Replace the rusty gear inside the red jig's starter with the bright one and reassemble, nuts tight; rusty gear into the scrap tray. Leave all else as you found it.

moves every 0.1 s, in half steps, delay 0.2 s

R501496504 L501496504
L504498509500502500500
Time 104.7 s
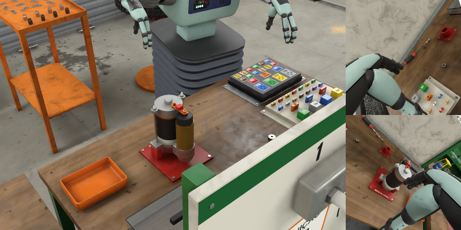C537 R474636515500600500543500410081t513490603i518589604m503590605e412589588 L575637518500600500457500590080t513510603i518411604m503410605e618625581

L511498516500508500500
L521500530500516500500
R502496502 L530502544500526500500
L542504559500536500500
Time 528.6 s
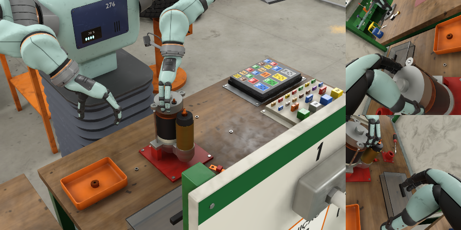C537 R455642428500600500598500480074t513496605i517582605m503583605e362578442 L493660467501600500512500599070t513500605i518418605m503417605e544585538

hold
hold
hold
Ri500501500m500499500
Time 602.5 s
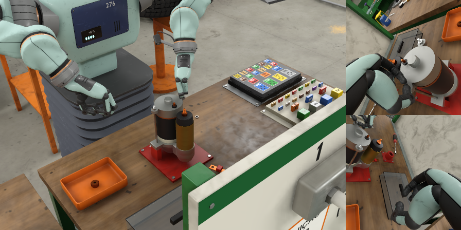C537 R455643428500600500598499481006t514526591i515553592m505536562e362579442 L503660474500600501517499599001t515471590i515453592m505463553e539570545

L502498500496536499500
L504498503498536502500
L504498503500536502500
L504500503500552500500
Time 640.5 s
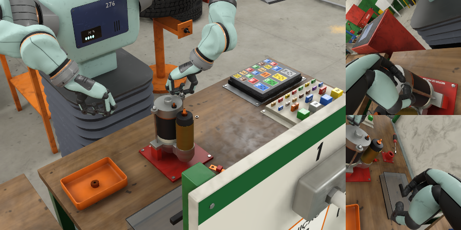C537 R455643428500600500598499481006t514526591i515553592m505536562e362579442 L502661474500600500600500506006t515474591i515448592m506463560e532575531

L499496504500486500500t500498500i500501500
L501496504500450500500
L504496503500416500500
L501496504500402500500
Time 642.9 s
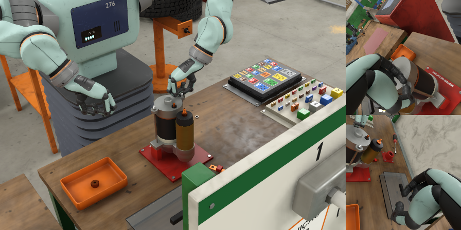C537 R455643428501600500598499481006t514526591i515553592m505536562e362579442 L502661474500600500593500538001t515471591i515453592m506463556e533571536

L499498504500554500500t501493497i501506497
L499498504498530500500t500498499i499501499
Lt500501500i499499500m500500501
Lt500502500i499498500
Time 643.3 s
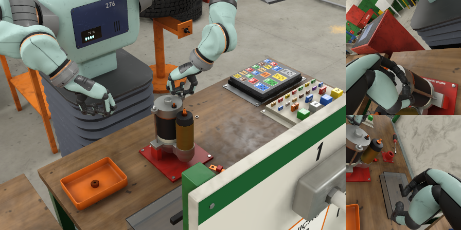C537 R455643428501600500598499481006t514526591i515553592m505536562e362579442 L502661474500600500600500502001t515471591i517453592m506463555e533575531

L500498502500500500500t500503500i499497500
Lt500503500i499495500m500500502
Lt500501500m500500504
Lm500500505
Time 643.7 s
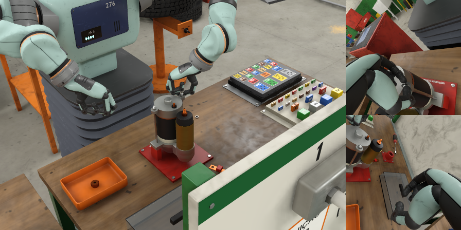C537 R455643428501600500598499481006t514526591i515553592m505536562e362579442 L502661474500600500600500501004t514474590i515450592m506463556e533576531

hold
L501494504m499500503
L501490504
L499482504
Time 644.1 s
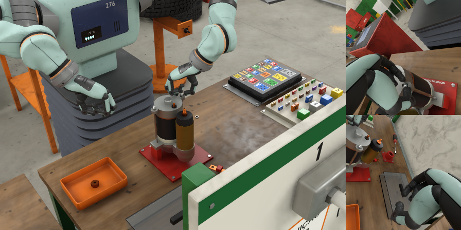C537 R455643428501600500598499481006t514526591i515553592m505536562e362579442 L502661474500600500600500501006t514474591i515448592m506463561e533575531

L499474504
L500470502
L500470502
L501476504
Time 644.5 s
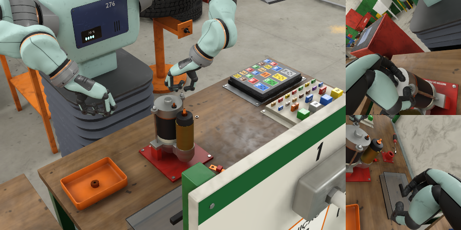C537 R455643428501600500598499481006t514526591i515553592m505536562e362579442 L502656474500600500600500501006t514474591i515448592m505463562e532573532

L501484504
hold
hold
L500498502
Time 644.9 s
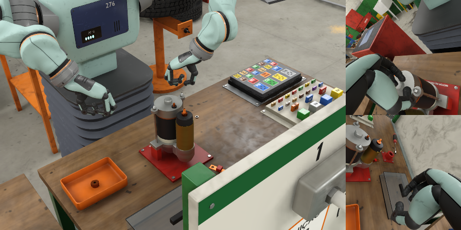C537 R455643428501600500598499481006t514526591i515553592m505536562e362579442 L502653474500600500600500501006t514474591i515448592m505463562e532571533

hold
Le508510500
L499498504e533532510
Le552556516
Le555568519
Le550572518
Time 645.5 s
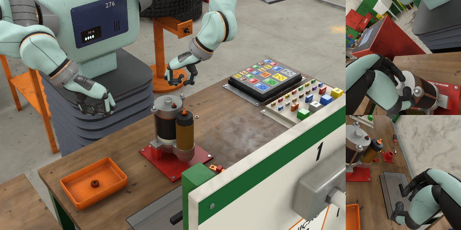C537 R455643428501600500598499481006t514526591i515553592m505536562e362579442 L502653474500600500600500501006t514474591i515448592m505463562e538578536

Le544582513
Le535584507
Le526582503
Le530614504
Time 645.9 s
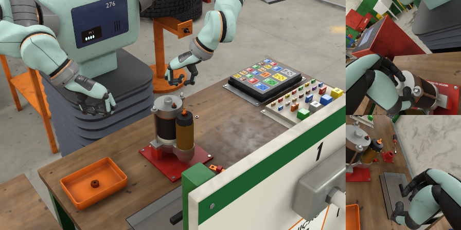C537 R455643428500600500598499481006t514526591i515553592m505536562e362579442 L502653474500600500600500501006t514474591i515448592m505463562e546591539

Le534652504
Le513618498
Le496590489
Le488592488
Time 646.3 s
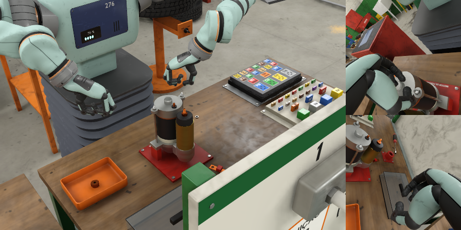C537 R455643428501600500598499481006t514526591i515553592m505536562e362579442 L502653474500600500600500501006t514474591i515448592m505463562e551613539

Le479588484
R499498504 Le475578483
R506500511500494500500 L507494505500492500500e487550495
R516504521500486500500 L516492511500482500500
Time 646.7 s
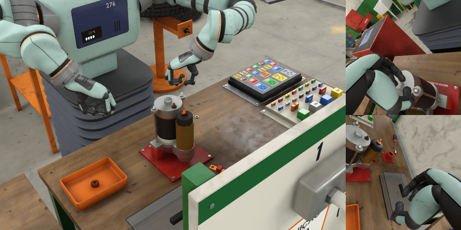C537 R455642428501600500598499481006t514526591i515553592m505536562e362579442 L502653474500600500600500501006t514474591i515448592m505463562e547632537

R532508537500474500500 L531488520500464500500
R545512551500462500500 L545484529500448500500
R557516564500452500500 L558482537500434500500
R566520572500446500500e581510471 L564480541500424500500
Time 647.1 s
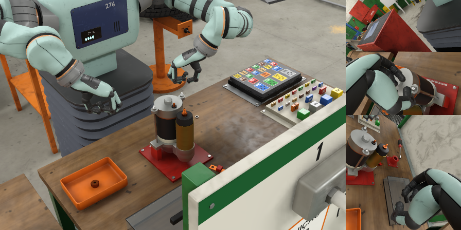C537 R460645433500600500600500495006t514526591i515553592m505536562e369579439 L507651477500600500598500522006t514474591i515448592m505463562e550637545

R567520574500442500500e589518472 L567478541500420500500e518520579
R566520572500444500500e590528474 L567478541500418500500e512516576
R557520564500450498500e583534479 L566480541502418500500e511508571
R548516556500456498500 L564480539502420500500
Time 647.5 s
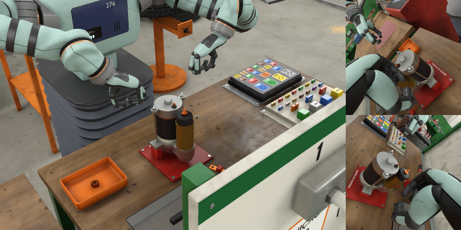C537 R474649448499600500593501536006t514526591i515553592m505536562e387583433 L522647485500600500570501571006t514474591i515448592m505463562e554642562

R533510541500468498500 L556482535500428500500
R519504526500482498500 L547482531500440498500
R506502511500492500500 L532486522500456498500e500500520
L518492514500474500500
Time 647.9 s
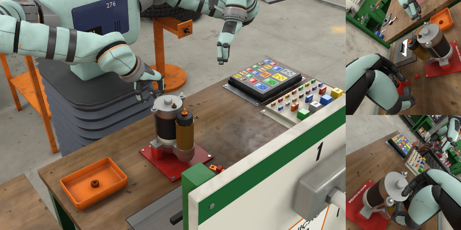C537 R484653459500600500579500561006t514526591i515553592m505536562e399588431 L535644493500600499520501598006t514474591i515448592m505463562e556640575

R498498500 L507496505502488500500
hold
hold
L498496502
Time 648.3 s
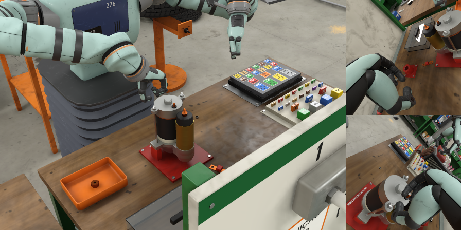C537 R485653459500600500578500563006t514526591i515553592m505536562e400588431 L540643496500600500502500600006t514474591i515448592m505463562e556641577

hold
hold
hold
L496498501
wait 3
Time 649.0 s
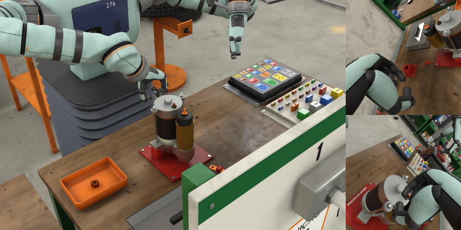C537 R485653459500600500578500562006t514526591i515553592m505536562e400588431 L539643496500600500503500600006t514474591i515448592m505463562e556641577

R498500502500492498500
R498502502500482498500
R496508501500470500500 L498496500
R498514502500462502500
R498520502500460500500
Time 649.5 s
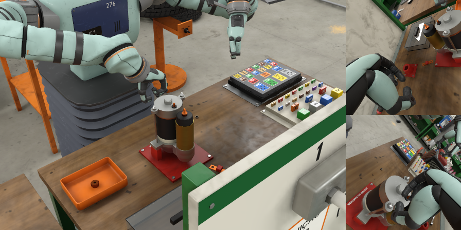C537 R485654459501600500572500569006t514526591i515553592m505536562e401592430 L539643496500600500503500600006t514474591i515448592m505463562e556641576

R498522502500462500500
R498520502500474500500
R498516502500486500500e509532496
R498508502e505522497
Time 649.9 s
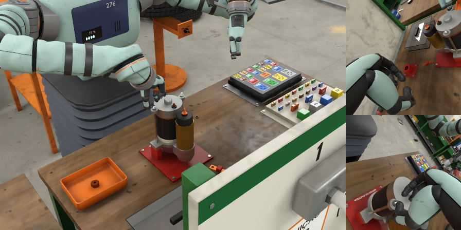C537 R485659459500600500549500587006t514526591i515553592m505536562e406600429 L539643495500600500503500600006t514474591i515448592m505463562e556640576

R496504499t500502500i500497500
Rt500505500i501495500
R498498502i501495500
Ri501495500
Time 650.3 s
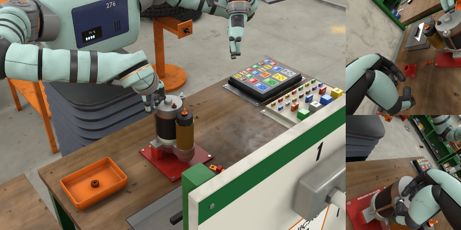C537 R485661459500600500546500589005t515527591i515552592m505536562e406602428 L539643495500600500503500600006t514474591i515448592m505463562e556641576

Rt500498500i500495500
Rt500499499i500499499
Rt501503497i501496497m500500499
Rt501504498m500500498
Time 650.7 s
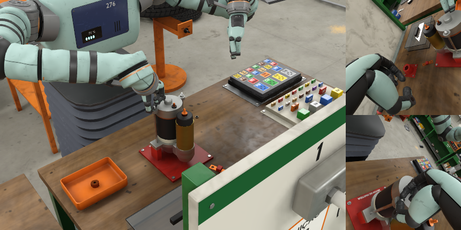C537 R485661460500600500546500589001t514528591i515547593m505536562e406602428 L539642495500600500503500600006t514474591i515448592m505463562e556641576

Rt501505498i501496498
Rt500506498i500495498m500500498
R498498502500504500500m500500498
R498498500500526500500t501507497i501494497m500500498
R498498500500550500500i501493497m500500498
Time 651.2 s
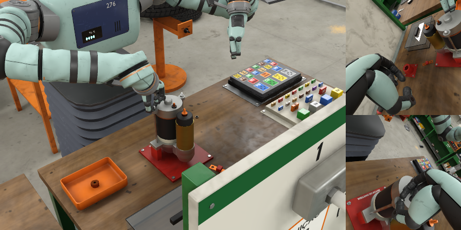C537 R485661460500600500546500589001t514528590i516547592m505537560e406602428 L539643495500600500503500600006t514474591i515448592m505463562e556641576

R498498500500560500500
R498498500500562498500t501509496i501492496m500500498e478448510
R498498500500564498500
R498498500500564500500t502510495i502491494
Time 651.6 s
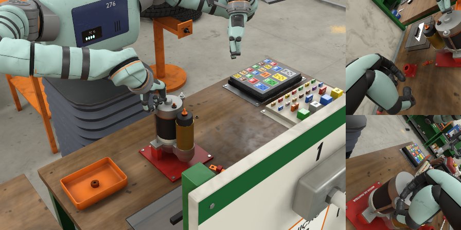C537 R485661460500600500575500566001t514528590i515547592m505537558e400594429 L539642496500600500503500600006t514474591i515448592m505463562e556641576

R498500500500562500500e522414537
R496500499500560502500t502511495i502490494m500500499e524428535
R496500501500560502500e513472515
R496500501500562500500t502512494i502488493m500501498
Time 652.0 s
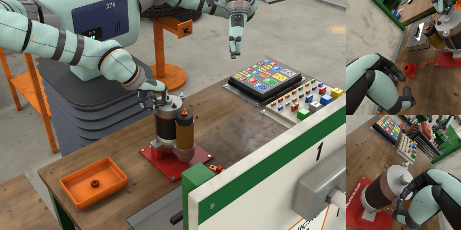C537 R485661459500600500597500525001t514529590i516547592m505537557e403577436 L539642496500600500503500600006t514474591i515448592m505463562e556640576

R496498499500564498500
R498498500500564498500t504513494i501487492 L496496501
R496498499498564500500
R496498499500564500500t504514492i503486490m500500499
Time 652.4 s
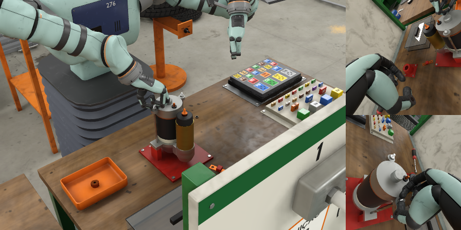C537 R485661459500600500598500479001t513529590i516547592m505537555e405578436 L539643495500600500503500600006t514474591i515448592m505463562e556641576

R496498499500564500500e552480526
R496498499500564500500t504515491i503485489m500500499
R494498499500564500500
R494498499500564500500
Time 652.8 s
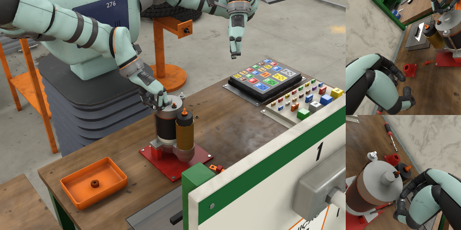C537 R485661459500600500577500436001t513529591i515547593m505538554e416574441 L540643496500600500503500600006t514474591i515448592m505463562e556640576

R494498499500564500500
R494498499500562500500t506514492i502486490m500500499e558470560
R494498499500562500500t507515491
R492498500500560498500t506513493i501488492
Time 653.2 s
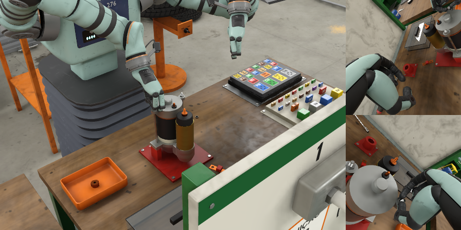C537 R485661459500600500539500408001t511529591i516547592m505538554e428568452 L540643496500600500503500600006t514474591i515448592m505463562e556640576

R492498500500540498500t502505498i500495498
Rt497499500i499501500m500500501
R490498500500502500500t497498500i499502500
R490498500t498497500i500503500
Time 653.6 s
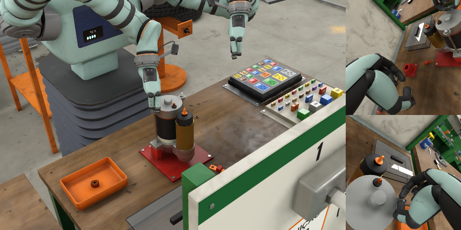C537 R485661459500600500505500400000t513529591i517546592m505538553e434566459 L540643496500600500503500600006t514474591i515448592m505463562e556640576

Rt499497500i500504500
Rt500496500i500504500
Rt501499500i499504500m500499503
Rt503500500m500500505
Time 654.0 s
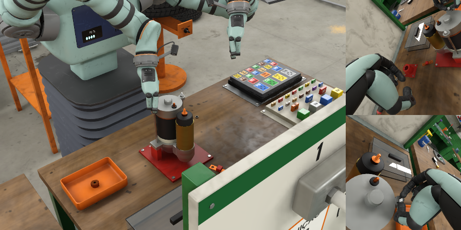C537 R484661459500600500504500400005t511526591i516550592m505538554e434566460 L539642495500600500503500600006t514474591i515448592m505463562e556640576

R500494500t503501500m500500505
R496490501i499500500m500500505
R494484501m500499504
R496476501
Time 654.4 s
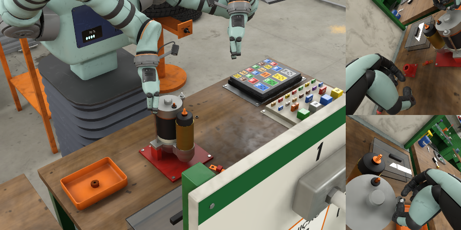C537 R485661459500600500505500400007t513526591i515553592m505537558e434566460 L540643496500600500503500600006t514474591i515448592m505463562e556640576

R498472500m500500502
R498470500t501500500
R498474502
R498482502
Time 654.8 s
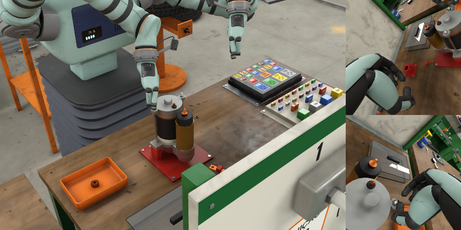C537 R484656459500600500505500400006t514526591i515553592m505536562e431563460 L539643496500600500503500600006t514474591i515448592m505463562e556640576

hold
hold
R496496499
hold
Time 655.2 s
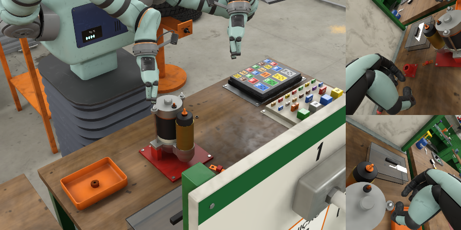C537 R484653459500600500505500400006t515526591i515553592m505537562e430562461 L539643496500600500503500600006t514474591i515448592m505463562e556640576

hold
hold
R498500502500490500500
R498502502500476500500
R498504500500456500500
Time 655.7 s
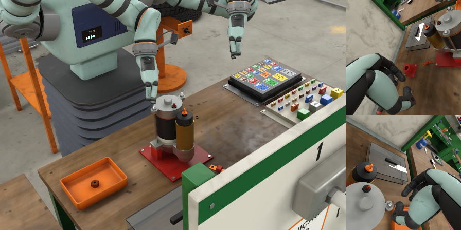C537 R484653459500600500506500400006t515526591i515553592m505537562e430562460 L539643496500600500503500600006t514474591i515448592m505463562e556640576

R496506499500438500500
R496508499500422498500
R498510500500416498500
R498512500500422500500
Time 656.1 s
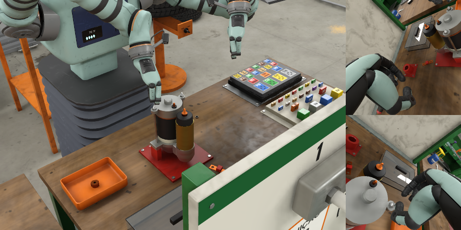C537 R485655459499600500543500410006t515526591i515553592m505537562e421567449 L539643496500600500503500600006t514474591i515448592m505463562e556640576

R498516500500434500500
R498518502500454498500
R498516502500474498500
R498512502500490500500
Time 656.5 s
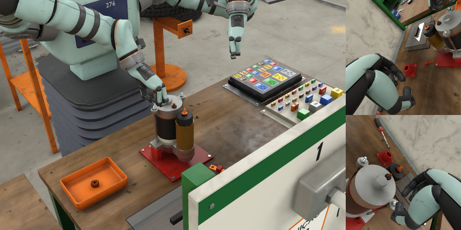C537 R485658459500600500583500444006t515526591i515553592m505537562e410576438 L539643495500600500503500600006t514474591i515448592m505463562e556641577

R498508502t500502500i500497500
R498502502502500500500t500505500i501494500
hold
Ri501494500
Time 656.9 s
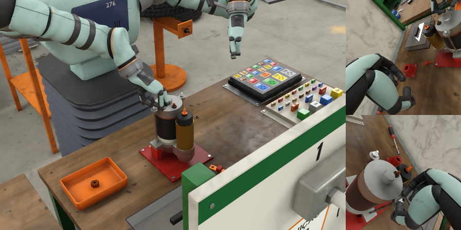C537 R485661459500600499587500451005t515527591i515551592m505537562e409578437 L539643496500600500503500600006t514474591i515448592m505463562e556640576

Rt500498500i501494499
Rt500503497i501494496m500500499
Rt501507495i502492494m500500497
Rt501506497i501495496
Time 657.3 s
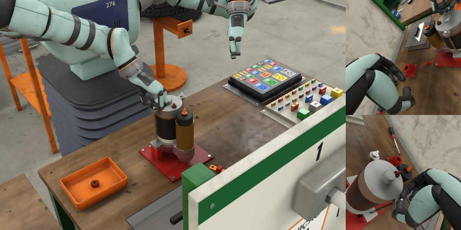C537 R485661459500600500587500451001t515528591i516547593m505537562e409578437 L539643496500600500503500600006t514474591i515448592m505463562e556640576

Rt501508496i501493496m500500497
Rt501509496i500492496m500500497
R498498502500504500500
R496498501500522500500t501510496i501491495m500500498
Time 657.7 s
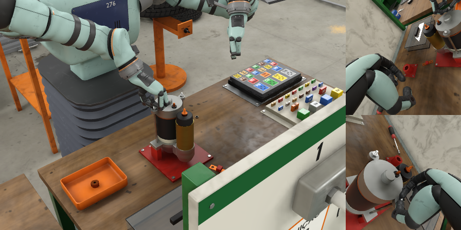C537 R485661459500600500587500451001t515528590i517547592m505537559e409578437 L539643495500600500503500600006t514474591i515448592m505463562e556640576

R496498501498540500500
R496498501498550500500t502511495i501489494m500500499
R496498501500552498500
R498498502500552498500t503512494i500488493m500500499
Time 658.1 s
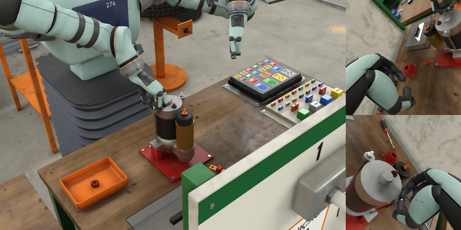C537 R485661459500600500575500434000t514529591i517547592m505537557e416576441 L539643496500600500503500600006t514474591i515448592m505463562e556640576

R498498502500552500500
R498500502500552500500t505513493i500487492m500501498
R496500499500550500500t504510494i499489493m500500499
R494498499500532500500t502504498i500496498
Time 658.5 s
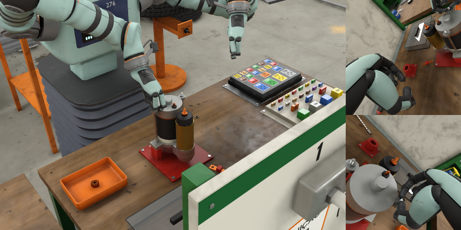C537 R485661459500600500545500411000t512529591i518547592m505537556e425571448 L539643496500600500503500600006t514474591i515448592m505463562e556640576

Rt500499500i501500500m500499501
Ri500502500m500500501
Rt500498500i501503500
R496498501t500497500i501503500
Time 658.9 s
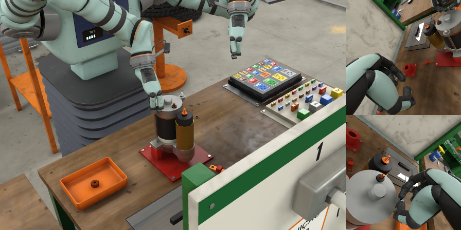C537 R485661459500600500527500404000t513529591i518547592m505537555e429570451 L540643496500600500503500600006t514474591i515448592m505463562e556640576

Rt500496500i501504500m500500501
Rt501499500i499504500m500500503
Rt502500500i498503500m500500505
Ri497501500m500500505
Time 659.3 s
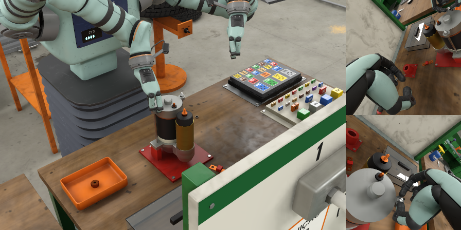C537 R484661459500600500527500404006t512525591i519550592m505537556e429570452 L539643496500600500503500600006t514474591i515448592m505463562e556640576

hold
R496494499i498500499m500500502
R496490499
R498482502
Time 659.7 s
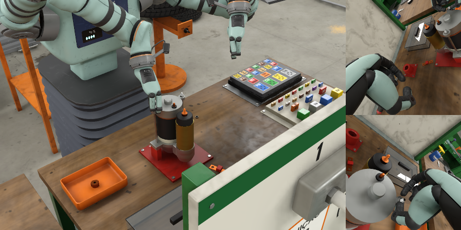C537 R484661459500600500527500404006t514526591i516552592m505537561e429570451 L539643496500600500503500600006t514474591i515448592m505463562e556640576

R498476502
R498472502
R496470501
R496476499
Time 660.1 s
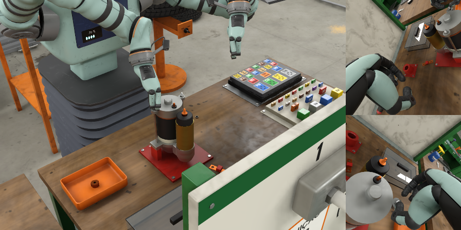C537 R484657459500600500527500404006t514526591i515552591m505537562e427567452 L539643496500600500503500600006t514474591i515448592m505463562e556640576

R496484499
R498490500
hold
hold
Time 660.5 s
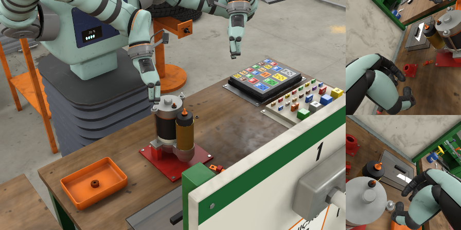C537 R484653459500600500527500404006t514526591i515552591m505537562e425565453 L539643496500600500503500600006t514474591i515448592m505463562e556640576

hold
hold
L492496499498504500500
L487494495496512497500e502500500
L479494494493522497500e502496500
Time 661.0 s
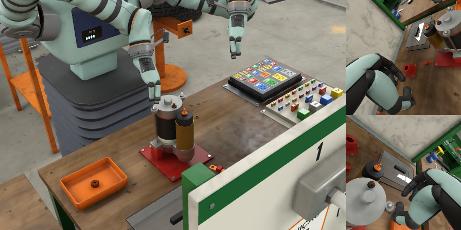C537 R484653459500600500527500404006t514526591i515552591m505537562e425565453 L539643496500600500503500600006t514474591i515448592m505463562e556641576

L471492490491530496500e502496502
L463490489486538497500e502492502
L454486487482546499500e502494502
L446482486476550499500e502496500
